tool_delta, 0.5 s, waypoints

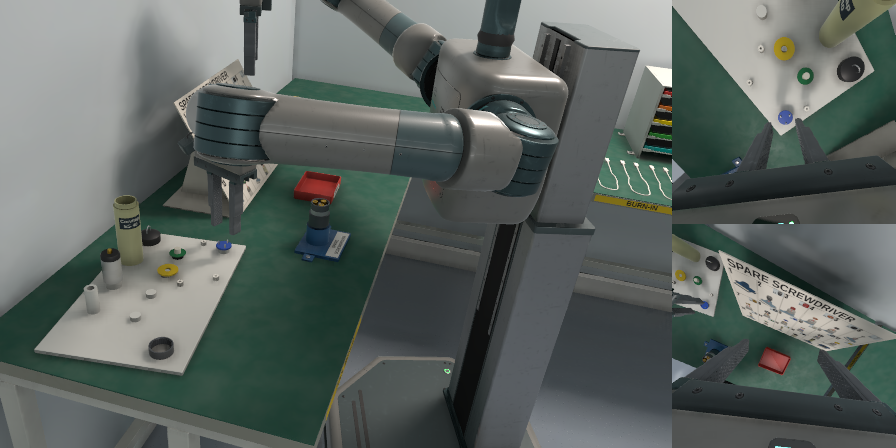R -171 375 1420, 0 100 0, -7 0 100, 128. L -178 624 1077, 1 100 0, -81 0 59, 42. Camera 701, 4 49 87, 100 -8 0

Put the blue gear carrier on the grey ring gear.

R500500500500500500500 L504503519500500501500
